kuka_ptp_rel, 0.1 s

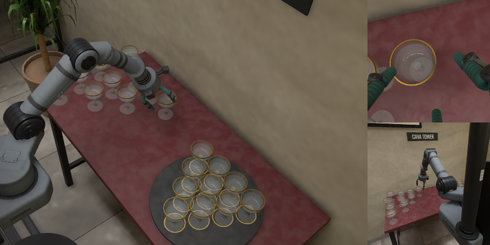R joints -43 46 46 87 -3 20 140, 744 84 154, 49 -1 -87, 43 -87 25, 98. Torso joints 712. Base. Camera -74 -862 1416, 48 46 -75, 76 -65 8

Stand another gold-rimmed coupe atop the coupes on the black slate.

PTP_REL {A1 -0.16, A2 -0.77, A3 0.96, A4 -2.17, A5 -1.83, A6 1.42, A7 1.82}
